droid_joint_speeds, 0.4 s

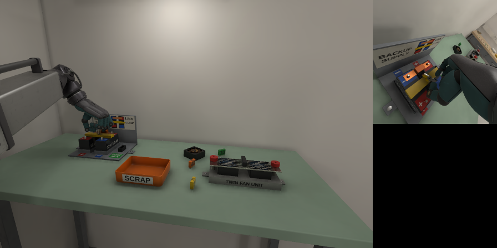R joints -29 99 252 -33 -95 86, 749 279 917, 0 8 -100, 49 -87 -7, 5, tips 17 31 104, 18 65 105, 6 36 87, -8 31 78, -18 32 71. Torso joints 515. Base. Camera 172 -242 1157, 92 27 -27, 29 -96 2

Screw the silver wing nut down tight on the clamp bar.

[0.00, 0.04, 0.006, 0.00, -0.03, -0.02, 0.95, 0.000, 0.000, 0.000, 0.000, 0.000, 0.000, 0.000, 0.000, 0.000, 0.000, 0.000, 0.000, 0.000, 0.000, 0.000, 0.000, 0.000, 0.000, 0.000]
